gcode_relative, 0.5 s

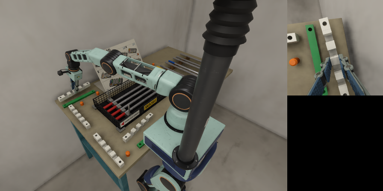R 793 168 62, 24 15 -96, 96 6 26, 24. Base. Camera -178 425 752, 54 -53 -65, -70 -71 -1

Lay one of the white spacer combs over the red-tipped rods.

G91 G1 X-2.2 Y-0.1 Z72.8 A-0.8 B0.6 C6.1 S1.5
